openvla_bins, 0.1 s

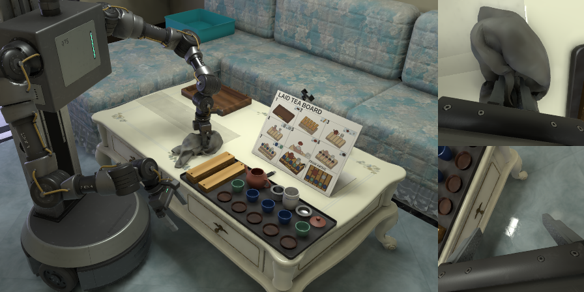R -134 228 1408, 50 74 45, -20 61 -77, 110. L -72 -18 1915, -2 83 56, 30 54 -79, 19. Base. Camera 1505, 0 -84 -54

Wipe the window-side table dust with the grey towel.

128 128 128 128 128 128 255 138 132 121 128 131 129 23 128 128 128
